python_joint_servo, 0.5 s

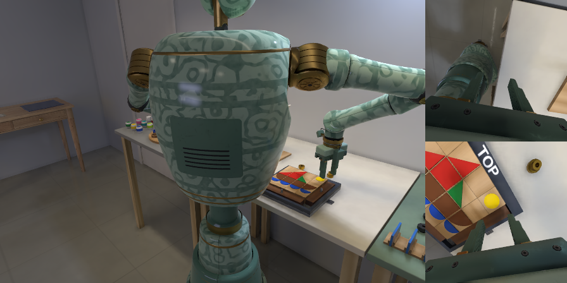R joints 49 80 -93 126 71 -69 -143, 254 -355 84, 2 1 -100, 63 -78 1, 44. L joints 57 37 -98 123 79 -99 -5, 273 125 86, 1 1 -100, 81 -58 1, 49. Torso joints 451. Base. Camera -774 -186 628, 89 25 -38, 25 -97 -4
right.servo_j([0.853, 1.395, -1.615, 2.199, 1.238, -1.198, -2.493])
right.gripper.move(0.044)
left.servo_j([0.988, 0.649, -1.705, 2.141, 1.382, -1.733, -0.082])
left.gripper.move(0.049)
torso.move(0.451)
base.move(0.000, 0.000, 0.000)

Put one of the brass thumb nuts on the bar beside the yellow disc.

right.servo_j([0.734, 1.386, -1.549, 2.201, 0.854, -1.108, -1.540])
